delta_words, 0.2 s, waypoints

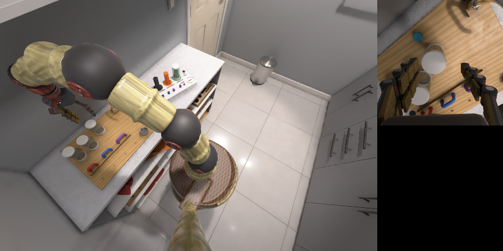R -555 607 363, 1 100 0, 93 -1 35, 74. Base. Camera 795, 1 89 45, 100 -1 0

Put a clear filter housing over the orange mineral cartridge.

R left 9 down 10 near 9 ccw 2 B500500500
